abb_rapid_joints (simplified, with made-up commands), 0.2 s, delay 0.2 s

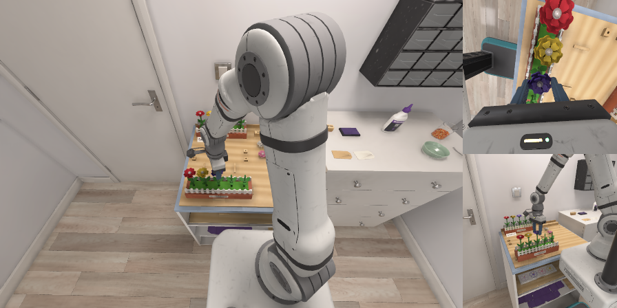R joints -34 20 128 1 32 -76, 395 225 183, 0 1 -100, 95 32 0, 45. Torso joints 587. Base. Head 2 51. Camera 0 153 793, 63 2 -78, 3 -100 0
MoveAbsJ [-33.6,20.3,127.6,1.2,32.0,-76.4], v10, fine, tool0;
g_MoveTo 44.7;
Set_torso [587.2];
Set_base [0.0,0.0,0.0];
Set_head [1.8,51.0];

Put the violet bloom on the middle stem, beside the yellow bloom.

MoveAbsJ [-33.5,21.2,127.9,1.2,30.9,-76.4], v20, fine, tool0;
g_MoveTo 42.4;
Set_base [-0.1,0.0,0.0];
Set_head [1.6,50.9];
